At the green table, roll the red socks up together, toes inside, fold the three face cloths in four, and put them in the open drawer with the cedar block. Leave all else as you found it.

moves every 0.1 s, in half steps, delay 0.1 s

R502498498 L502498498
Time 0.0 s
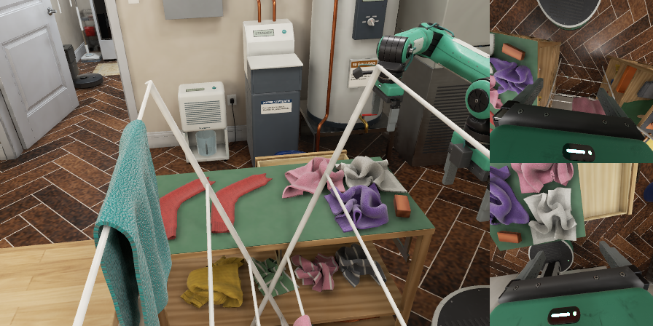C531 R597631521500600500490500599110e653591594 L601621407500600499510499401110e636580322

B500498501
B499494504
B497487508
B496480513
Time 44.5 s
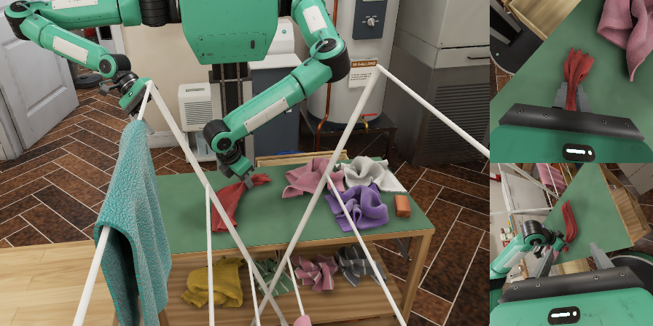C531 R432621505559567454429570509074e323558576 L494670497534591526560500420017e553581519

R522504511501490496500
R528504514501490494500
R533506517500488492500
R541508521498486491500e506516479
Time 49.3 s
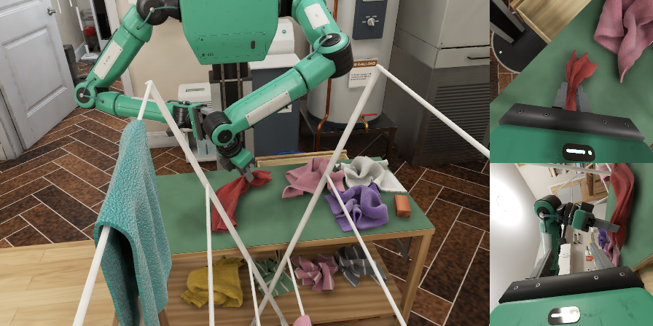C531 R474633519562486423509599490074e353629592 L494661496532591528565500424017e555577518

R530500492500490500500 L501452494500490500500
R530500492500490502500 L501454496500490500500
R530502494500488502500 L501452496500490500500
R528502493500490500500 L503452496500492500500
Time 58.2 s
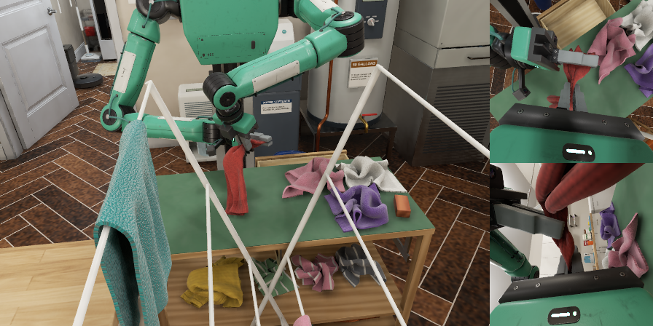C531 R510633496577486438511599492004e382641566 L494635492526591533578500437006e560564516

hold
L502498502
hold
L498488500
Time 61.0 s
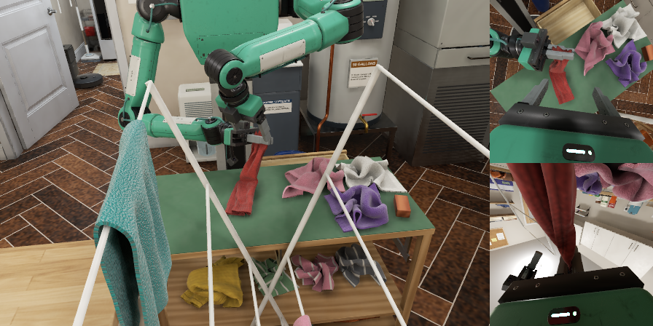C531 R510633496577486438564517575003e392650583 L498617479526591533578500437090e559555516

R502498502552490458500
R502498502554490458500
R502498502554492458500
R500498502554492458500
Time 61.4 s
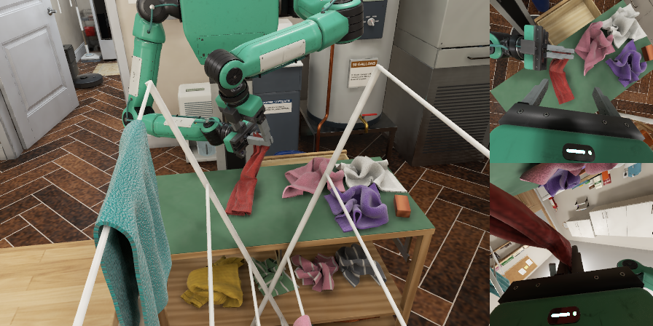C531 R510633496577486438556466576003e394651586 L498617479526591533578500437090e559555516

R500498502552490458500
R502498502552490458500
R502500502554490458500
R502500502554490458500
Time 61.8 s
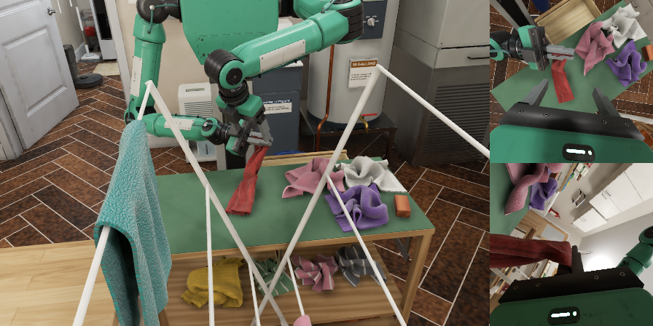C531 R510633496577486438532424557003e395651587 L498617479526591533578500437090e559555516

R502500502554490458500
R500498502554490458500
R500498502554490458500
R502498502549492461500
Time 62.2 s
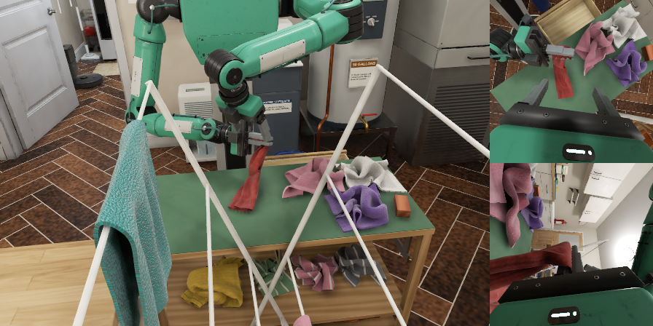C531 R510633496577486438500402522003e395652587 L498617479526591533578500437090e559555516

R502500502530496475500
hold
R500498502502500498500
hold
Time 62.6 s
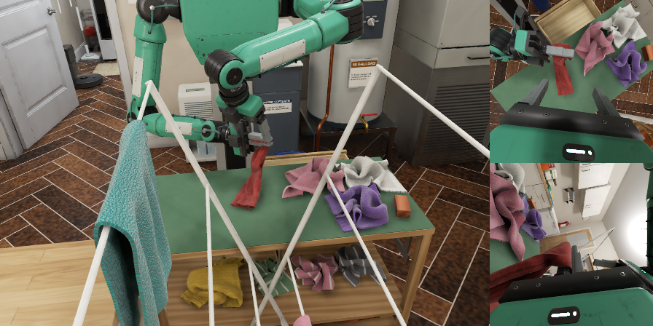C531 R510633496577486437489401509003e396652588 L498617479526591533578500437090e559555516

hold
R502498502522496482500
R502498502544492464500
R501498504552490458500
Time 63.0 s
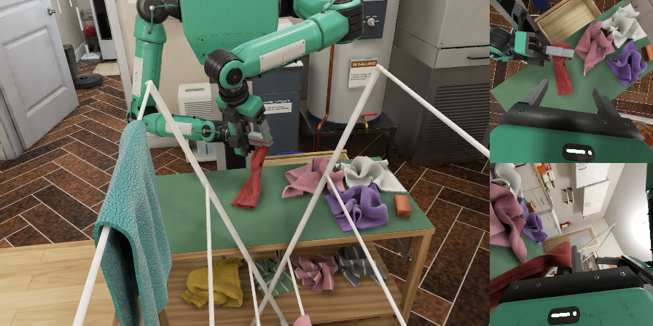C531 R510633496577486437476403492004e397652589 L498617479526591533578500437090e559555516

R501498504554490458500
R502498502554490458500
R502498502554490458500
R502500502552490458500
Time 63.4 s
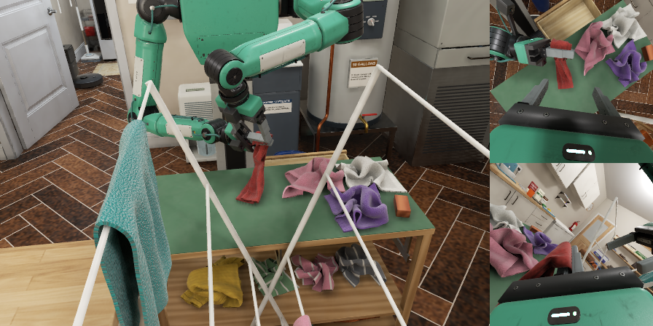C531 R510633496577486437450427454004e397652589 L498617479526591533578500437090e559555516

R502498502554490458500
R500498502554490458500
R500498502554490458500
R500498502552490458500
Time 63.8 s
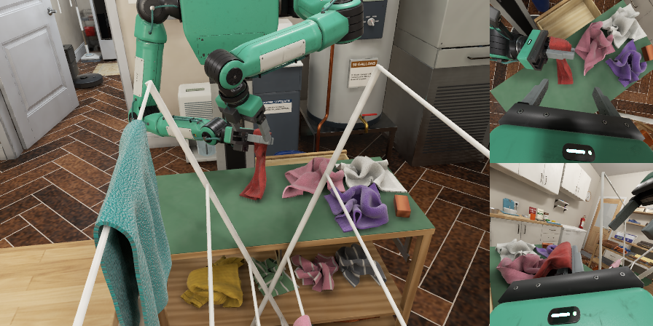C531 R510633496577486438437470429004e398652590 L498617479526591533578500437090e559555516

R502498502554490458500
R502500502554490458500
R501498504554490458500
R501498504551492459500
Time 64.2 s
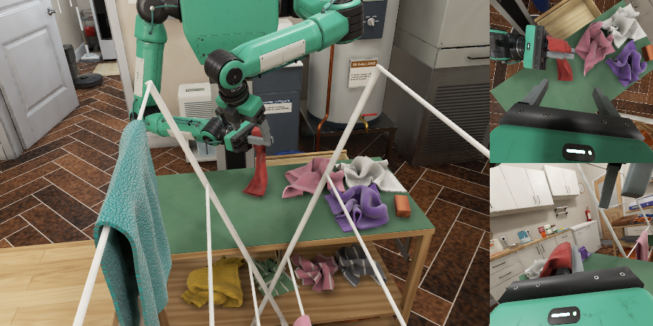C531 R510633496577486438441522422004e398653591 L498617479526591533578500437090e559555516

R502498502552492458500
R502496502552490458500
R500496502554490458500e511502506
R500496502554490458500e518504514
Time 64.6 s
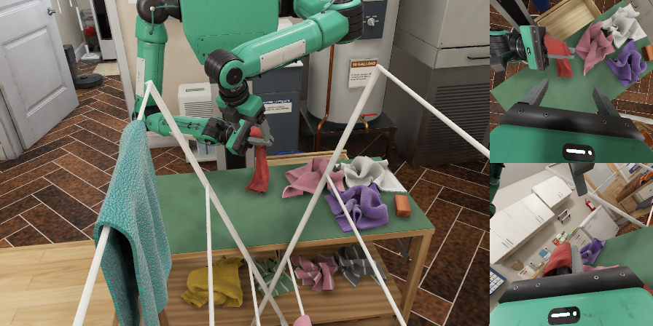C531 R510633496577486437461567437004e401653593 L498617479526591533578500437090e559554516

R502498502551490459500
R502498502551490459500
R502498502549490461500
R500498502530494475500e523504517
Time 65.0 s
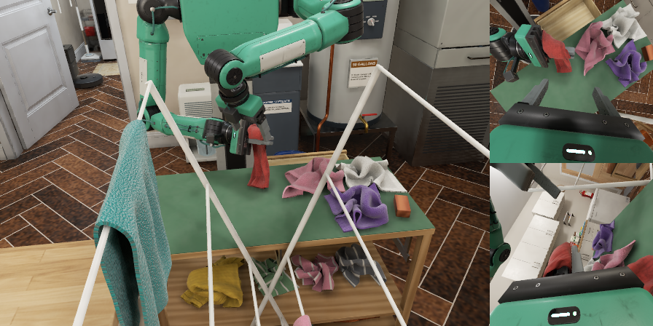C531 R510633496577486438490594467004e405654597 L498617479526591533578500437090e559554516

R500498502510498492500e516502510
Re506502499
Re501500494
Re501500496
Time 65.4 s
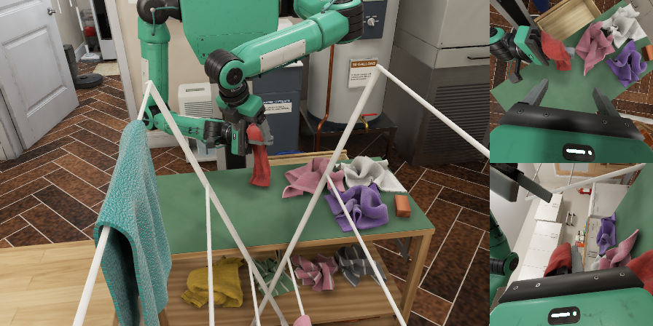C531 R510633496577486438494596471004e407655599 L498617479526591533578500437090e559555516

Re501500496
hold
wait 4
R500498502517498487500
R500496502534494472500
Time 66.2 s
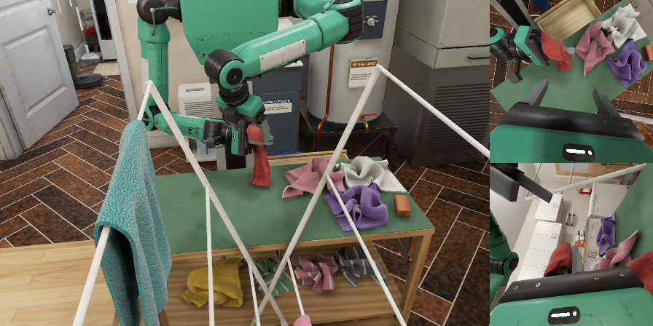C531 R510633496577486438495596472004e408655600 L498617479526591533578500437090e559555516

R502496502539492469500
R502498500539494469500
R500498500541494468500
R502498502541492470500
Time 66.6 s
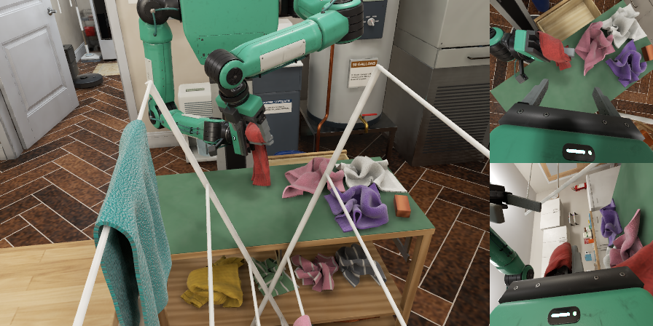C531 R510633496577486438519598502004e416656606 L498617479526591533578500437090e559555516

R500498502539492469500
R500498502539494469500
R500498502539494469500
R500498502539494469500
